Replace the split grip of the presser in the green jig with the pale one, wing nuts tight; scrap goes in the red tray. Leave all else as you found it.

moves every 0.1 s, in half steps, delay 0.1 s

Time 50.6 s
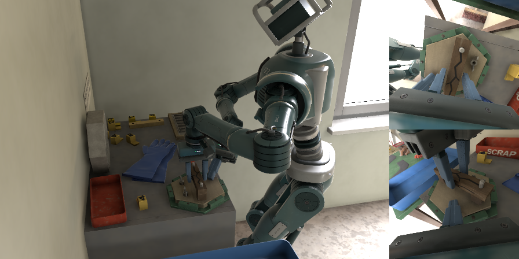C525 R512671510460556427413500549000e535640626 L500664502500600500402500481034e543605440

L499502498
hold
L499492498
L500476500
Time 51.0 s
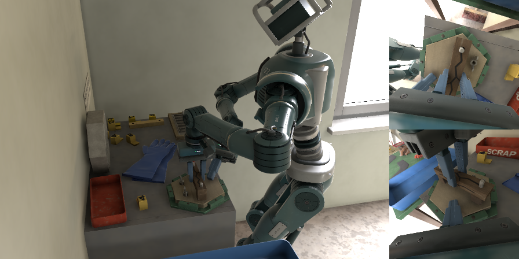C525 R512671510460556427413500549000e535640626 L500664501500600500402500481027e543605440

L498458501
L498446501
L478450500
L445464504
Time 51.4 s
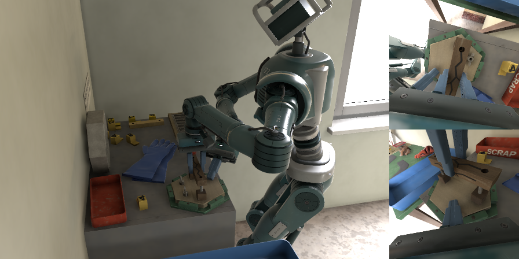C525 R512671510460556427413500549000e535640626 L500654502500600500402500481027e543605440

L417486504
L401506507500498500500
L396516507500496500500
L395520507500496500500
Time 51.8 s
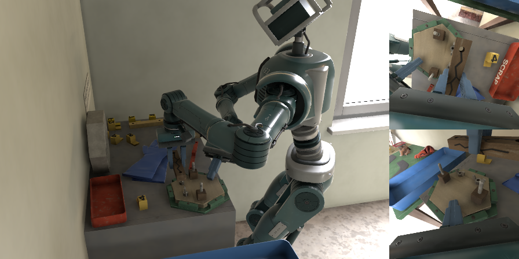C525 R512671510460556428413500549000e535640626 L482652503501600500402501480027e531604445

Re500500500 L394520505499496503500e436496540
L396520505499496503500e438494543
L400518505e444498543
L414518506501498502500e451502542
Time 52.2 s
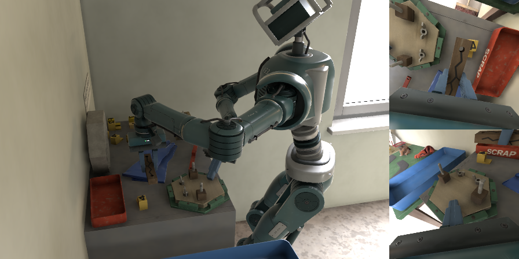C525 R512671510460556428413500549000e535640626 L460655504501600500403501477027e517604453

L428514504e460500539
L446510501
L466506501
L485504500
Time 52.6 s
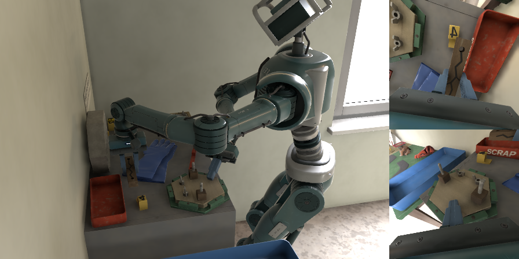C525 R512671510460556427413501549000e535641626 L447658505500600501403500476027e508604462

hold
hold
hold
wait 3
L504502472499500503500
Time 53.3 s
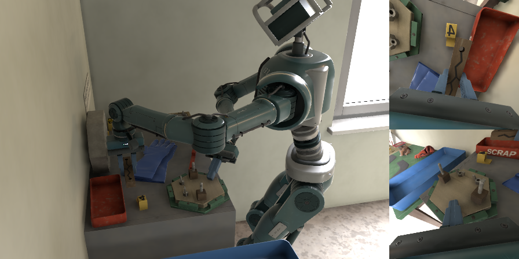C525 R512671510460556427413500549000e535641626 L446658505500600500403500476027e507604463

L504504446498502505500
L485504439497502508500
L457502449498502510500
L436504466499502507500
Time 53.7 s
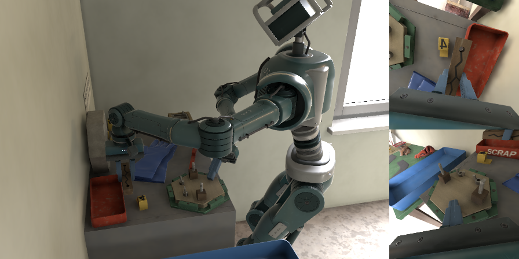C525 R512671510460556428413500549000e535641626 L444659495495600499403495477027e511605459

L429512480498502505500
L443536489
L466558492499500503500
L483562496
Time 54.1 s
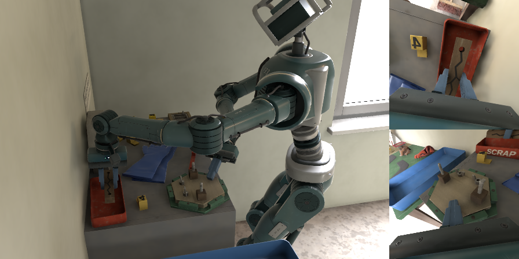C525 R512671510460556427413500549000e535641626 L431664491492600498403492478027e506606465

L492554497
L497540499
L497528499
hold
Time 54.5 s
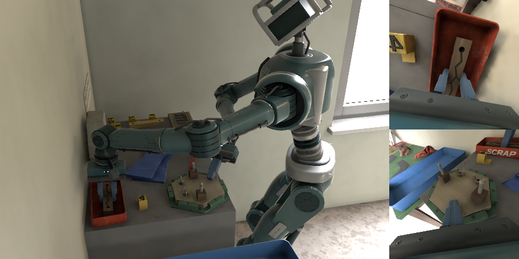C525 R512671510460556427413500549000e535641626 L430674491492600498403491478027e504610467

L500504500
hold
hold
hold
L499504498500500500511
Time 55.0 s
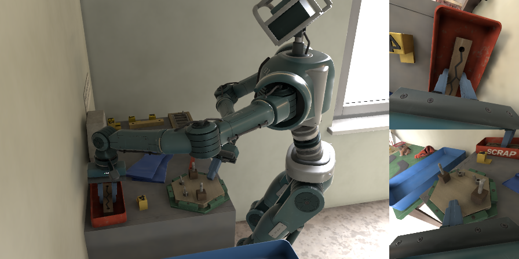C525 R512671510460556427413500549000e535641626 L430674491492600498403491478027e504610467

hold
hold
hold
L500492500
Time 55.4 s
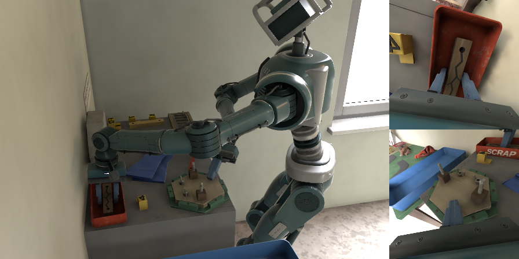C525 R512671510460556427413500549000e535641626 L430675491492600498403491478038e504610467

L500474500
R500498504 L501456502
R504472509 L503448501
R512440523 L505440502
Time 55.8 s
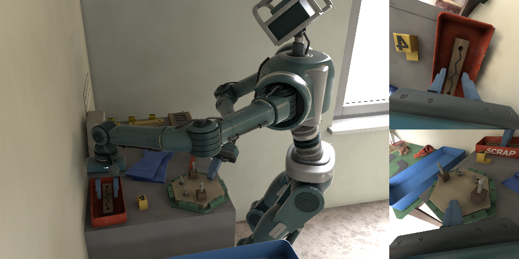C525 R512670511460557428413500549000e535640626 L430668491491600498403491478038e505609466

R524422542 L510432504
R536424559 L523438508499508498500
R539438568e501476560 L540456507500522496500
R535456563 L552476511502534495500
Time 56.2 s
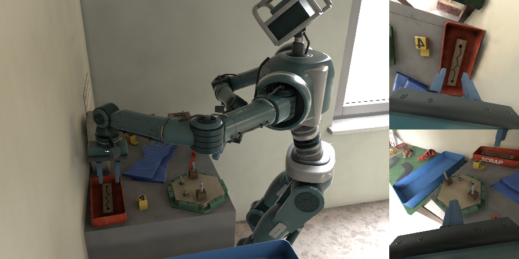C525 R518655521460557429413500549000e532632633 L434656492492600498402492482038e506605464

R530468550 L559486512501542493500
R519480531 L562492513499548492500
R508490514 L562494513499548492500
L557496511500544494500
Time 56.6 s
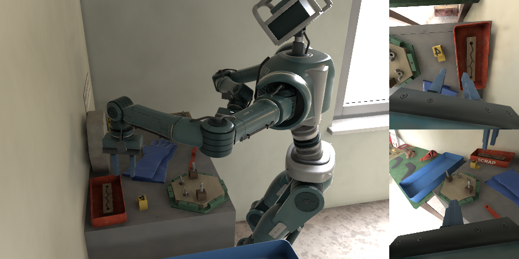C525 R523649530460557429413500549000e534629643 L447652495496600500401496514038e512604458

L549496508500538494500
L535498505500526494500
L515498505501512497500
hold
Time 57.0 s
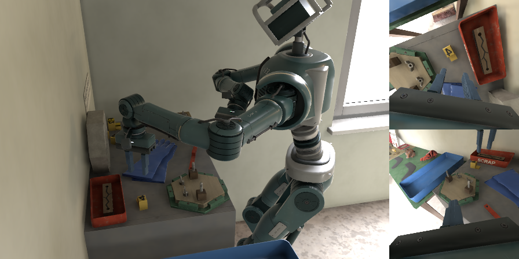C525 R523648530460557429413500549000e534629643 L456652496500600500407500537038e517604454

hold
hold
B500498499
B499491496
B497482492
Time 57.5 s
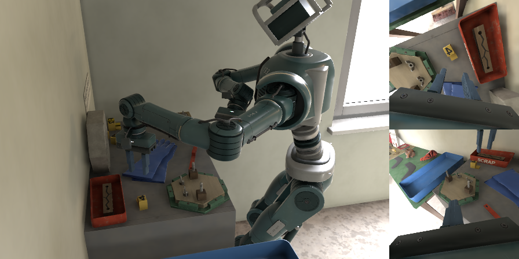C525 R523649531460558429413500549000e534629643 L456652497500600500408500538038e517604454

B496476489
B496473488
B497475489
L499502498 B497480492
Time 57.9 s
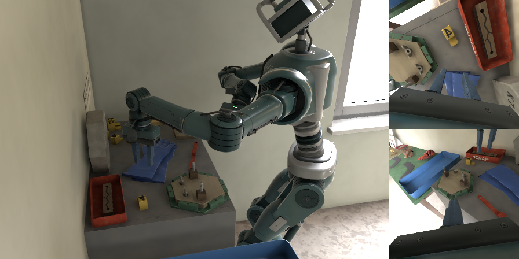C525 R527648542457557430415500552000e540629653 L459652511500600500409500541038e518604464

B498489496
B502495493
R498502496 B510492480
B519484462
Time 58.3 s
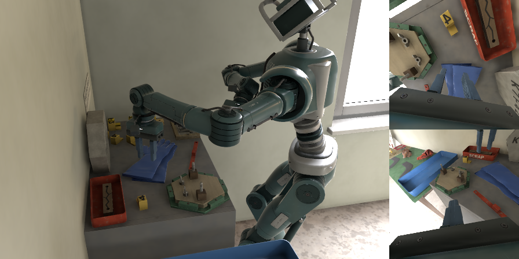C525 R528648548456557431416500554000e545629660 L459652518500600500410500543038e519604471

B525476447
B527472441
B525474446
B520480458
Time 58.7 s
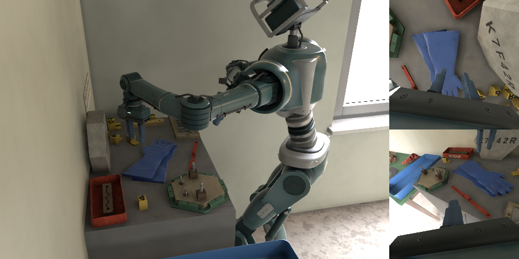C525 R519649574446557439425501566000e552629679 L446652555500600500417500556038e500604496

B511489475
L500500496500500500500
hold
hold
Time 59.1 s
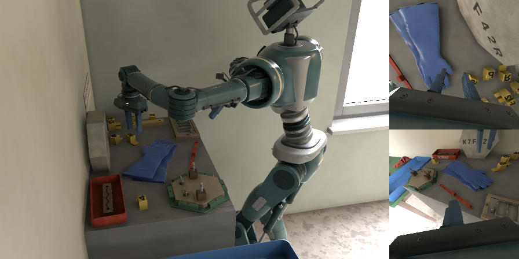C525 R517649585442557442429501571000e558629691 L443652570500600500421500561038e490604513

hold
hold
hold
hold
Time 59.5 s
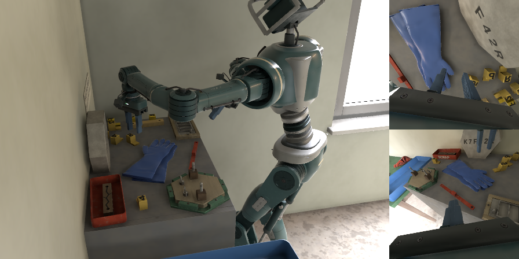C525 R517649584442557442429500571000e558629690 L443652569500600500421500561038e491604512

L502502525
L504506555500502500500
L504504583500514500500
L505502595500526500500
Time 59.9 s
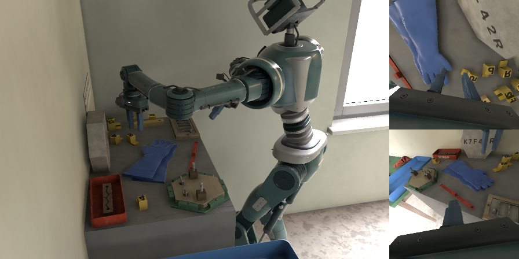C525 R517649584442557442429500571000e558629690 L444652577500600500422500563038e488604516

L507500604500534500500
L507502605500536500500
L507502605502538499500
L507500605502536499500
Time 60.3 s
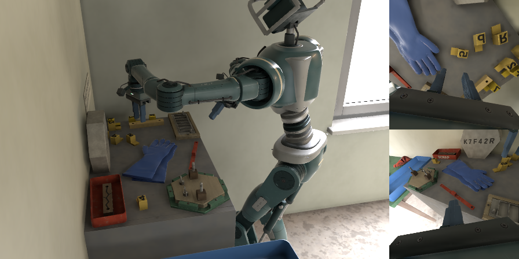C525 R517649584442557442429500571000e558629690 L445652599500600499440501580038e480604531

L506500608501536502500
L505502606501536502500e486492595
L505512600500536500500
L506524591502532499500
